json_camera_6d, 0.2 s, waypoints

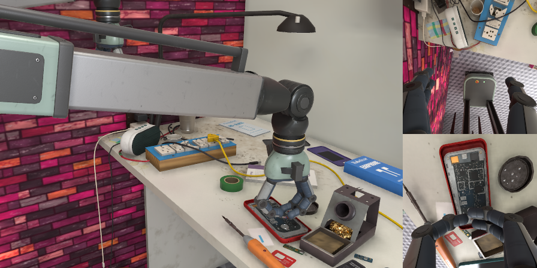R 166 166 758, 2 94 35, 96 -12 26, 1, tips 0 -11 129, 12 5 130, -12 10 132. L -231 -137 976, -1 94 34, 68 25 -69, 126, tips 0 75 145, 12 -74 147, -12 -74 147. Camera 440, 1 -94 -34
{"right": {"position": [0.166, 0.166, 0.758], "rotation": [-0.281, -0.331, 0.901, 0.960, -0.116, 0.257], "gripper": 0.001, "thumb": [0.000, -0.011, 0.129], "index": [0.012, 0.005, 0.130], "middle": [-0.012, 0.010, 0.132]}, "left": {"position": [-0.231, -0.137, 0.976], "rotation": [0.735, -0.218, 0.642, 0.678, 0.255, -0.689], "gripper": 0.126, "thumb": [0.000, 0.075, 0.145], "index": [0.012, -0.074, 0.147], "middle": [-0.012, -0.074, 0.147]}}

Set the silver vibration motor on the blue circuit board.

{"right": {"position": [0.168, 0.170, 0.757], "rotation": [-0.281, -0.332, 0.900, 0.959, -0.115, 0.257], "gripper": 0.000, "thumb": [0.000, -0.007, 0.127], "index": [0.012, 0.005, 0.130], "middle": [-0.012, 0.005, 0.129]}, "left": {"position": [-0.232, -0.137, 0.977], "rotation": [0.735, -0.218, 0.642, 0.678, 0.255, -0.689], "gripper": 0.126, "thumb": [0.000, 0.075, 0.145], "index": [0.012, -0.074, 0.147], "middle": [-0.012, -0.074, 0.147]}}
